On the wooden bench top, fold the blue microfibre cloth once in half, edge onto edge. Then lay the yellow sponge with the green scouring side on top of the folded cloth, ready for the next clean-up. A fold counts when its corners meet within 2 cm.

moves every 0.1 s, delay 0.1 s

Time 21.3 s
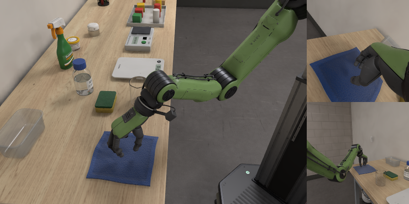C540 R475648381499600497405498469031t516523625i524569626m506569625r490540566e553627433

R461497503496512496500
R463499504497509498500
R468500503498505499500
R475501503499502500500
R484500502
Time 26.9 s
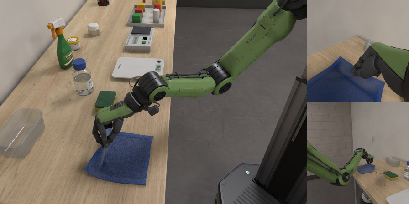C540 R461646385474592471405471491000t514542625i523544623m506553626r490543555e553630443

R510497497505490512500
R507499497508490511500
R506499497510490511500
R507499497510490511500
R507499497509490512500
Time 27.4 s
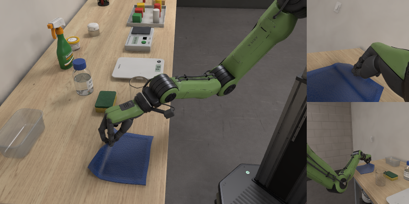C540 R465644385460589476416454470000t514543625i523544623m506553626r490543555e558635448

R507499498508491511500
R509499498503494508500
R511499498496497504500
R511500498491501499500
R508499499488504494500
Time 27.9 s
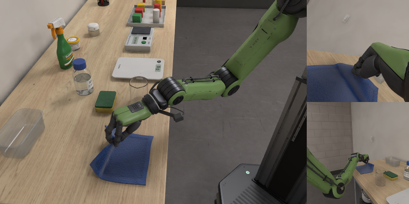C540 R469643384450583476427445460000t514543625i523544623m506553626r490543555e563638451

R505499499487506490500
R504500500487507489500
R504501500488507489500
R505501500488507489500
R505500499489508488500
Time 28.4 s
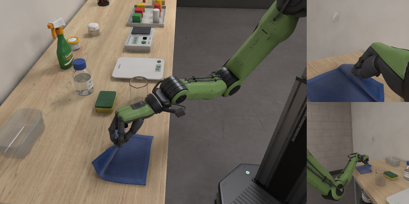C540 R472643383461584462415451481000t514543625i523544623m506553626r490543555e564639452

R506501499489508488500
R511503498491506490500
R518506497493503492500
R525511495497498498500
R528515495501493503500
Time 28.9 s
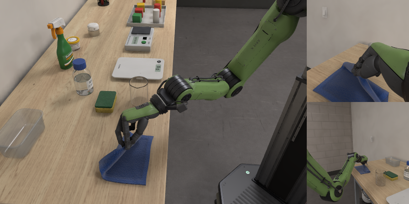C540 R478645381471583452406465497000t514543625i523544623m506553626r490543555e566640452

R525517496502493505500
R519514496501495503500
R511510497501497502500
hold
hold
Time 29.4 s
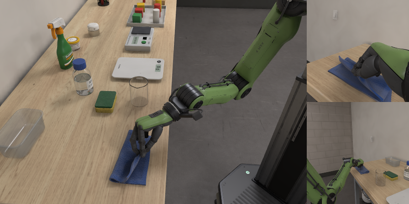C540 R487651380470582451409460487000t514543625i523544623m506553626r490543555e576645454

hold
hold
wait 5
Rt506539477i495488493m499480488
Rt500505496i500508503m498508500
Rt497486500
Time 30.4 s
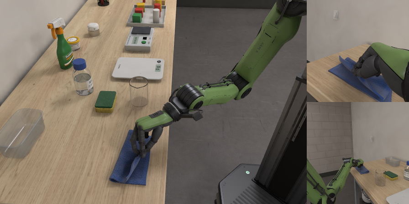C540 R487651380470582451409460487000t514543625i523544624m505553626r490543555e576645454

Rt497485500i500508502m499509499
Rt497480501i499508502m500508500
Ri499508502
Rm500504500
Ri500507502
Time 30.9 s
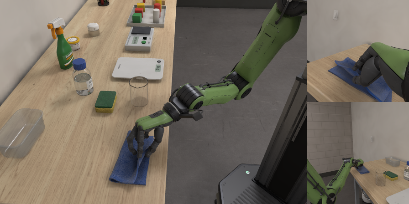C540 R487651380470582451409460487021t510524624i522555627m504565626r490543555e576645454

Ri500503501
hold
Ri500499499
Ri500501500
hold
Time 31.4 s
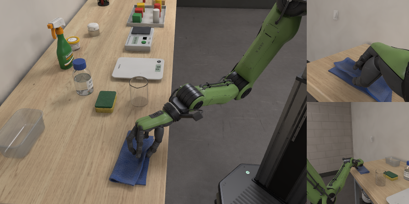C540 R487651380470582451409460487024t510523624i522557627m504566625r490543555e576645454

R500500499501500499500t505503500i502509500m502501500r500498508
R500501498505501495500t505501500i502514499m502504500
R500503497509502490500i502511498
R500504496512502487500r500499505
R500504497513501486500
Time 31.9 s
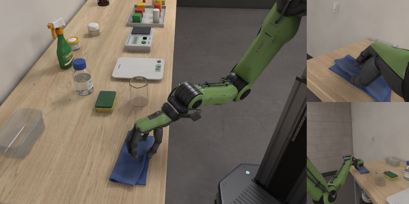C540 R488653379478588458406469486030t515524624i524568626m506570625r490541563e574644451

R500504498509500490500
R500503499505500495500
hold
hold
hold
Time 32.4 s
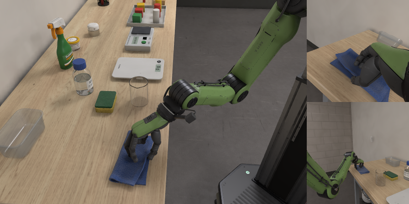C540 R488654379489594469403483483031t515524624i524569626m506570625r490540566e569641444

Rt500503500i500494499m500496500
Rt500504500m500495500
Rt500504500i500494500m500495500
Rt500504500i500496500m500495500
Ri500496500m500495500
Rt500503500i500495500m500495500
